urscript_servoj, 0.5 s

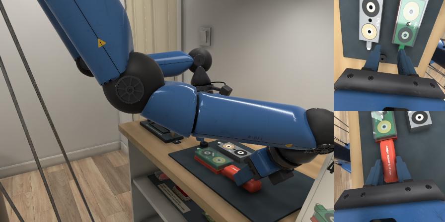R joints 22 20 61 36 -101 62, 493 -244 30, -8 66 -75, 99 12 0, 33. L joints -28 19 77 10 -89 125, 503 -49 60, 2 -20 -98, -99 -11 0, 42. Torso joints 810. Base. Camera 123 -668 364, 36 88 -30, 92 -38 -2
servoj([0.3871, 0.3464, 1.0585, 0.6357, -1.7673, 1.0789]) # right
rq_move(165) # right
servoj([-0.4826, 0.3278, 1.3441, 0.1701, -1.5539, 2.1740]) # left
rq_move(142) # left
set_torso([0.810])
set_base([0.000, 0.000, 0.0000])

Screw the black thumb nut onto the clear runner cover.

servoj([0.3871, 0.3467, 1.0573, 0.6356, -1.7668, 1.0783]) # right
rq_move(255) # right
servoj([-0.4931, 0.3869, 1.2637, 0.0028, -1.6457, 2.1792]) # left
